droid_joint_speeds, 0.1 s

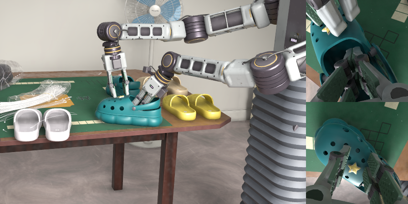R joints 62 42 -57 64 -105 100 112, 650 -368 114, -18 11 -98, -98 8 18, 36. L joints 61 -13 -83 59 -141 54 33, 587 -322 66, 42 -42 -80, -71 -70 0, 0. Torso joints 284. Camera 1184 1324 585, -36 -89 -28, -93 36 6

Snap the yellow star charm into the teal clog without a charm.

[-0.01, -0.01, -0.01, -0.04, -0.01, -0.03, -0.03, 0.68, 0.00, 0.00, 0.00, -0.01, 0.00, 0.00, 0.00, 1.00, 0.000]
